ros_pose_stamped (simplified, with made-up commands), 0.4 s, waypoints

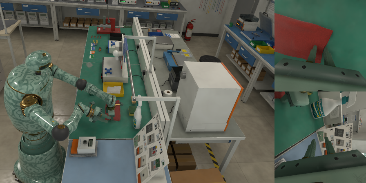R 578 -198 969, 87 0 -50, 50 -2 87, 30. L 622 -14 815, 9 10 -99, 0 -99 -10, 24. Base. Camera 539 -1417 2107, 15 80 -58, 99 -12 9
right_pose: {position: {x: 0.5782, y: -0.1983, z: 0.9694}, orientation: {x: 0.617, y: 0.607, z: 0.358, w: 0.351}}
right_gripper: {position: 0.0301}
left_pose: {position: {x: 0.6222, y: -0.0141, z: 0.8150}, orientation: {x: -0.998, y: 0.004, z: -0.047, w: 0.051}}
left_gripper: {position: 0.0237}
base: {forward: 0.0000, left: 0.0000, turn_left: 0.000}

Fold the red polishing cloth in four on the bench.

right_pose: {position: {x: 0.5784, y: -0.1982, z: 0.9693}, orientation: {x: 0.617, y: 0.607, z: 0.358, w: 0.351}}
left_pose: {position: {x: 0.6219, y: -0.0080, z: 0.8131}, orientation: {x: -0.997, y: 0.001, z: -0.045, w: 0.057}}
left_gripper: {position: 0.0133}
base: {forward: -0.0001, left: -0.0001, turn_left: 0.000}
